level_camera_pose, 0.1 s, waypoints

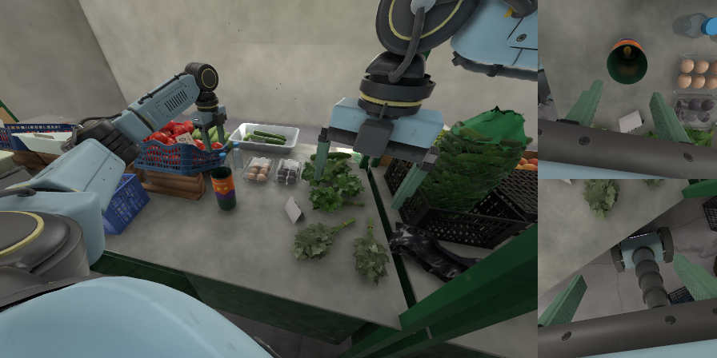R 139 188 220, 0 100 0, 83 0 -56, 110. L -187 299 569, 0 100 -1, 43 1 90, 60. Camera 614, 0 63 78, 100 0 0
R535547305500600500583500444110 L453575392500600499543501590060

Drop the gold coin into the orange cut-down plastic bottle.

done
